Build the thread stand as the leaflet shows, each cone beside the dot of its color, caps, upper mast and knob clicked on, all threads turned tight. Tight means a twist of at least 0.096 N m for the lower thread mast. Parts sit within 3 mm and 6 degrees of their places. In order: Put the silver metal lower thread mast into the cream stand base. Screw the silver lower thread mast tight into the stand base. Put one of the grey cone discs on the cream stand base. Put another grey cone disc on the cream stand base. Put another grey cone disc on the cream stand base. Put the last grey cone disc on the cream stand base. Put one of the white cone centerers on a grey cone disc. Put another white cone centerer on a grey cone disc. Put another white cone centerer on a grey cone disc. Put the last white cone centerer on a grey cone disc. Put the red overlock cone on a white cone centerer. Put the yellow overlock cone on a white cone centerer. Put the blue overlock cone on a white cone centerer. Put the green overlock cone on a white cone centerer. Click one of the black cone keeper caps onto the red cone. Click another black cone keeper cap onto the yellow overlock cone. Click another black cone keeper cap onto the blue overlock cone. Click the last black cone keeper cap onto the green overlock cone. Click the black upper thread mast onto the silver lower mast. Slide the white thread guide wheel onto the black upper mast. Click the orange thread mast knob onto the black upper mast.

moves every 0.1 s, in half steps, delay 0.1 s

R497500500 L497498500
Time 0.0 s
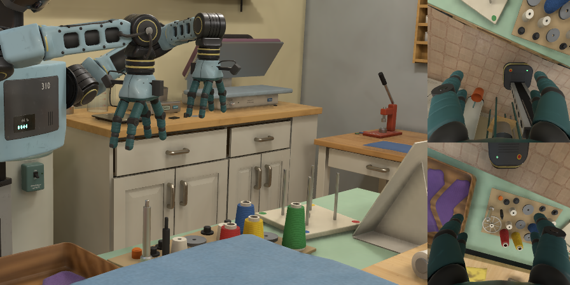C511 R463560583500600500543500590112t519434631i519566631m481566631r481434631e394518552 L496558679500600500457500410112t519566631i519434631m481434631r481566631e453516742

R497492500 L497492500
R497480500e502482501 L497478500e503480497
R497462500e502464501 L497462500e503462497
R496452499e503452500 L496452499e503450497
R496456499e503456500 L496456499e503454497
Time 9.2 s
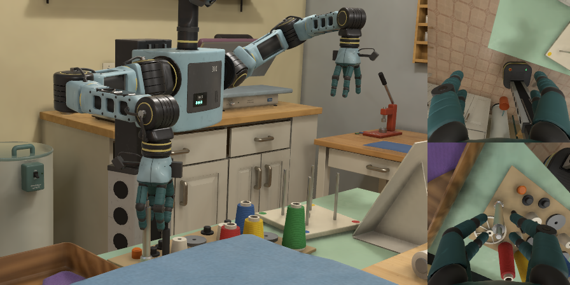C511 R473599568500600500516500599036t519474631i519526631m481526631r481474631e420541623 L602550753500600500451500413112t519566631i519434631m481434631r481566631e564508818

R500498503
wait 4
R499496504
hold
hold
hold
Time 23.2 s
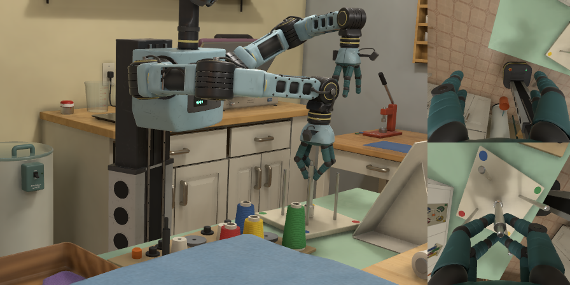C511 R568595665497600502417497556010t519488631i519514631m481505628r481493628e500533631 L603550753500600500451500413112t519566631i519434631m481434631r481566631e564508818

R506500474498658499500e495496496
R502500473498658499500e492496494
R496498473498658499500e488496490
R491500474501658498500e485494487
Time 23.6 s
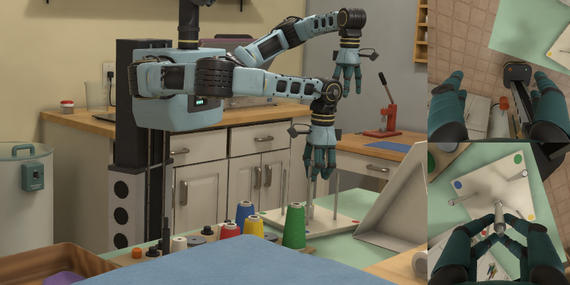C511 R570595661499600503487497599010t518488631i519514631m481505628r481493628e500532631 L603550753500600500451500413112t519566631i519434631m481434631r481566631e564508818

R484500476501658498500e477490483
R481500479501656498500e479490485
R477500483500658500500e476488485
R473500488500658500500e482490487
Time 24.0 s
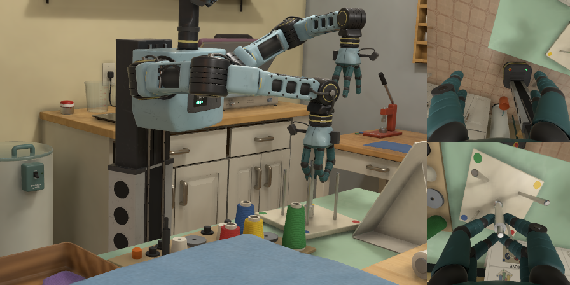C511 R569595658502600503566497575010t518488631i519514631m481505628r481493628e497531628 L603550753500600500451500413112t519566631i519434631m481434631r481566631e564508818

R471500494500658500500e479488488
R470500498500658500500e482486490
R471500504500658500500e487486494
R473500511500658500500e494490498
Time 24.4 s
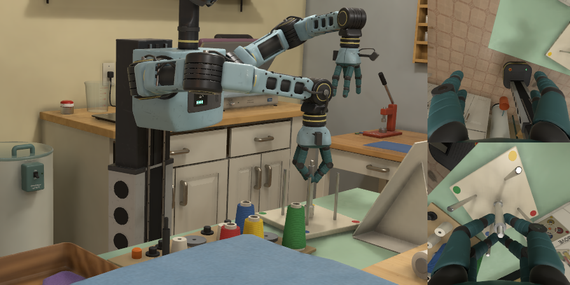C511 R565595656503600500600497501010t518488631i519514631m481505628r481493628e493529626 L603550753500600500451500413112t519566631i519434631m481434631r481566631e564508818

R474500515500658500500e499488502
R479500519500658500500e503486505
R483500523500658500500e508484509
R489498525500658500500
